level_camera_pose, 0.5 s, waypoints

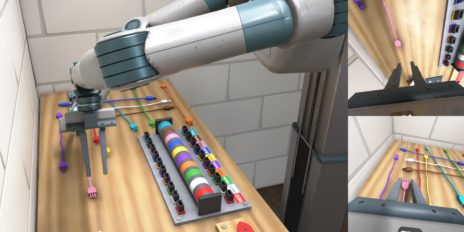R -360 681 1215, -26 57 78, 95 0 31, 32. L -214 599 828, 8 93 -36, 98 0 21, 32. Base. Camera 710, 0 46 89, 100 1 0
R410670554474557578595500531032 L447650457508593464598500521032 B500500500

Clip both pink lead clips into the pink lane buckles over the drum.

R410673554474557578595500532032
